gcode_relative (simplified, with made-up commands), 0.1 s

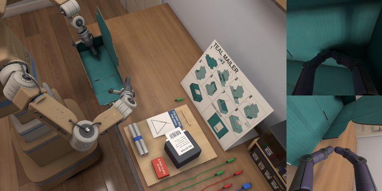R 474 -264 791, 42 79 -44, 48 22 85, 0, tips 0 -9 143, 0 8 143. L 443 15 755, 20 -28 -94, 21 95 -24, 0, tips 0 -1 142, 0 -9 145. Base. Camera 113 -1004 1910, 29 46 -84, 84 -54 -1

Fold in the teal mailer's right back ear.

T1 G91 G1 X3.1 Y-0.5 Z-0.1 A-3.0 B-5.4 C3.6 S0.0
T1 M100 (thumb) 0.0 8.2 -3.0
T1 M100 (index) 0.0 -12.6 -5.3
